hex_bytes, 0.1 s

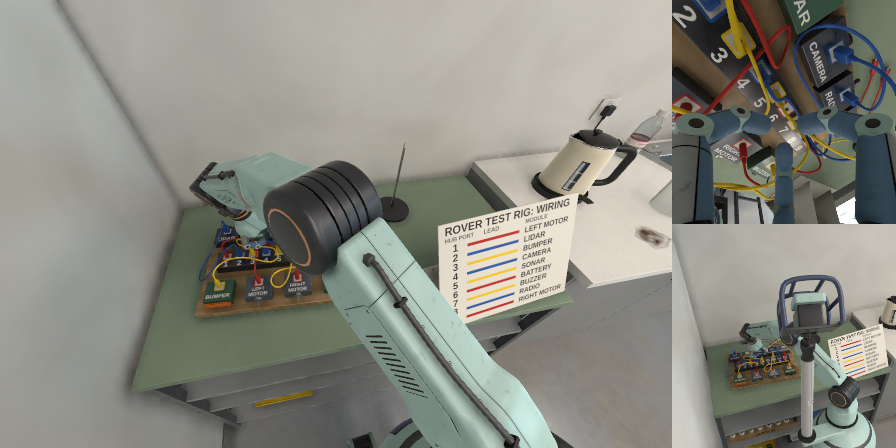R -190 573 483, 24 94 24, 75 -34 57, 27, tips 0 -22 133, 19 11 133, -19 11 133. Base. Camera 1554, 0 73 68, 100 0 0

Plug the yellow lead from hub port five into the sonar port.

81F7A3771800800800CF280080E7FF7EC7F27FA8117FD7FB800800800
